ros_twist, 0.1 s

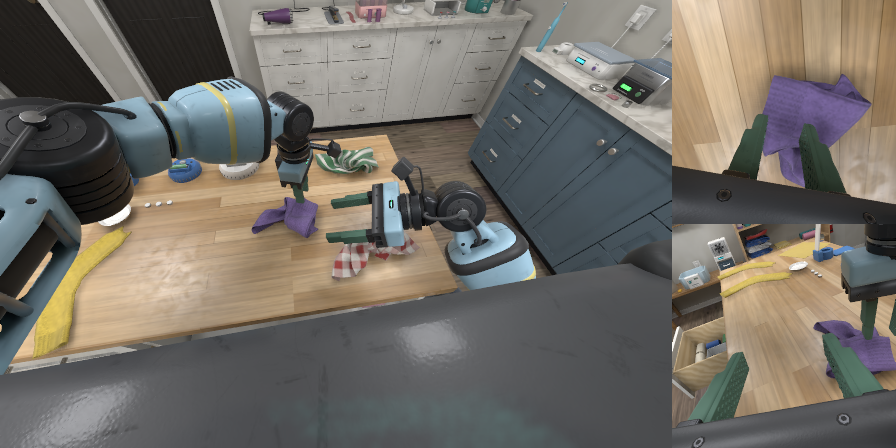R 401 -58 1018, 25 92 -31, 96 -27 -1, 70. L 567 2 927, 0 0 -100, -94 35 0, 31. Base. Head -10 55. Camera 140 -13 1381, 57 -10 -82, -17 -99 0

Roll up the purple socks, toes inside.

right_twist: {linear: {x: 0.000, y: 0.000, z: 0.000}, angular: {x: 0.00, y: 0.00, z: 0.00}}
right_gripper: {position: 0.070}
left_twist: {linear: {x: -0.030, y: -0.010, z: -0.091}, angular: {x: 0.01, y: 0.00, z: -0.11}}
left_gripper: {position: 0.031}
cmd_vel: {linear: {x: 0.000, y: 0.000}, angular: {z: 0.00}}
head: {pan: 0.00, tilt: 0.00}
